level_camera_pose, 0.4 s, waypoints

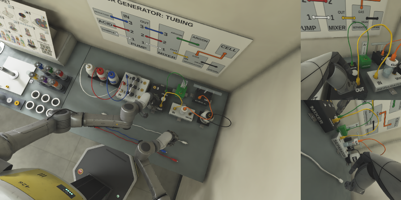R 139 1153 30, 60 77 -22, 56 -21 80, 13, tips 15 30 134, 17 72 136, 7 47 80, -11 43 71. L 40 1138 254, 56 82 -9, -26 7 -96, 14, tips 15 -29 134, 16 -72 136, 7 -47 80, -11 -44 71. Base. Camera 1231, 0 97 23, 100 0 0
R535788257560577478556479580013t500500500i500500500m500500500r500500500 L510784313556582491474507404014t500500500i500500500m500500500r500500500 B500500500

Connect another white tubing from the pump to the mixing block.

R535789255577558472534500594013t500499500 L510780313i499500500m500500499
